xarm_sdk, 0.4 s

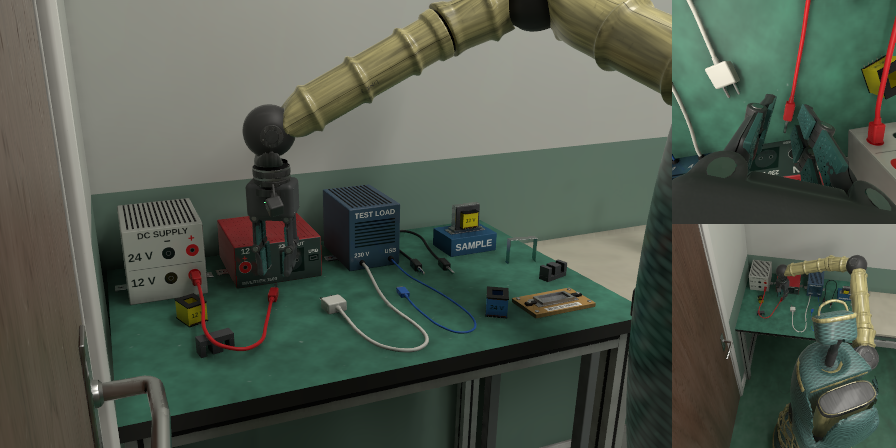R 825 -72 80, 2 -2 -100, 83 55 0, 32. Base. Camera 24 639 505, 64 -70 -32, -74 -68 -1
arm.set_servo_cartesian([825.4, -72.1, 79.7, -180.0, 1.6, 123.5])
arm.set_gripper_position(241)
base.move(0.0, 0.0, 0.0)

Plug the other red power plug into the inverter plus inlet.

arm.set_servo_cartesian([824.4, -72.6, 76.9, -179.8, 1.6, 123.6])
